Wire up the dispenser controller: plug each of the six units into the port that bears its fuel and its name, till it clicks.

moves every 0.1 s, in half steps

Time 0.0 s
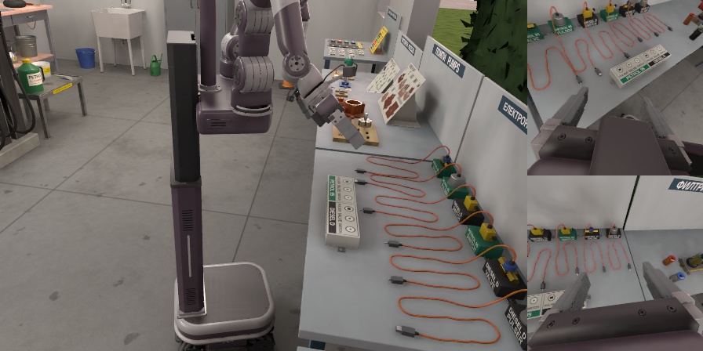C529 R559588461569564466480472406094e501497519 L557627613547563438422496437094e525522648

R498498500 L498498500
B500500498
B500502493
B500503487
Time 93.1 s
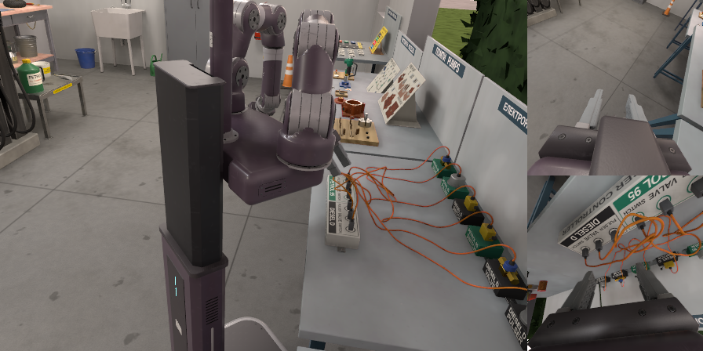C529 R568640524557575465554498584072e532533517 L494639632477558578596500528044e503537579

R492498510494468482500
R494498511494468482500
R494498509493468484500
R494498511493468484500
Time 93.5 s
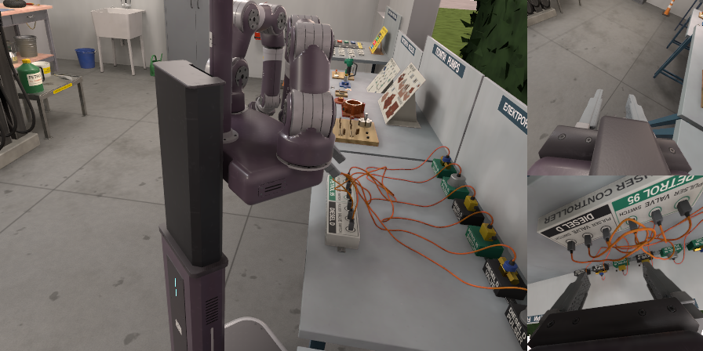C529 R567640528575563479528498596094e524537518 L494639632477558578596500528044e503537579

R491502512495472485500
R488506516497478487500
R484514517497488493500
R484520515498496498500
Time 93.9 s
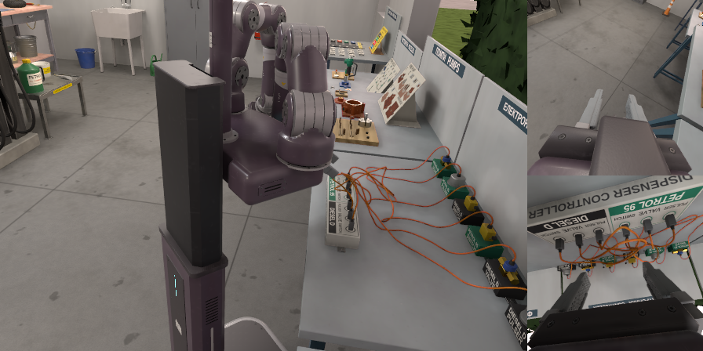C529 R564642532581557488515499599094e519542519 L494639632477558578596500528044e503537579

R490512508
hold
R501500496
hold
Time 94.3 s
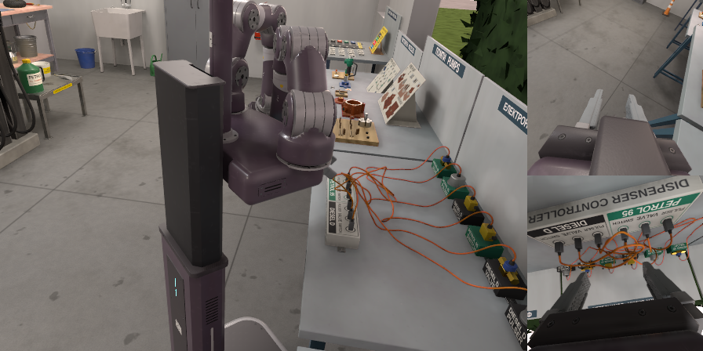C529 R563643533581557488515499599094e518544520 L494639632477558578596500528044e503537579

hold
R498498498
hold
hold
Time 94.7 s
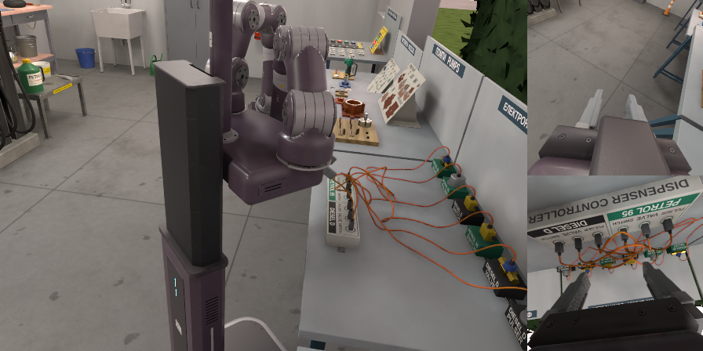C529 R563643533581557488515499599094e518544520 L494639632477558578596500528044e503537579

hold
hold
hold
hold
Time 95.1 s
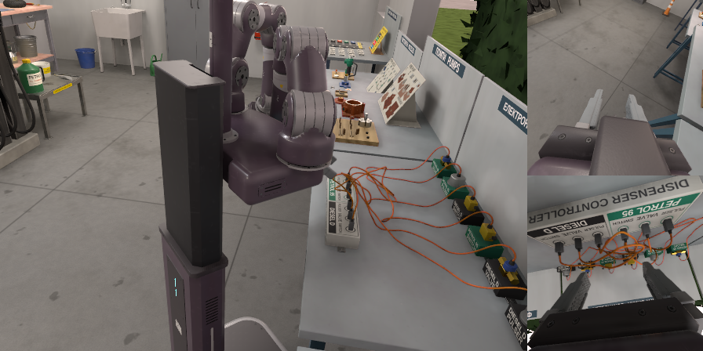C529 R563643533581557488515499599094e518544520 L494639632477558578596500528044e503537579

done
